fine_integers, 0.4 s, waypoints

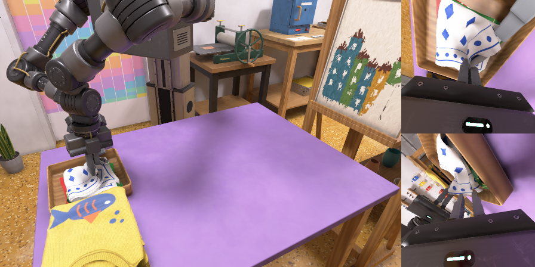R 435 93 877, 48 72 -51, -65 -10 -76, 18. L 508 153 869, 9 3 -100, -90 42 -7, 3. Base. Camera 864 685 1335, -76 -40 -52, -47 88 0
43537,9337,87696,-17982,10894,-547,1823,50788,15318,86896,-16398,25725,-409,310,0,0,0

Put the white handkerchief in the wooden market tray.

42496,7794,89061,-17959,10940,-542,1823,50572,15447,86658,-16283,25370,-1497,22,32,0,-2
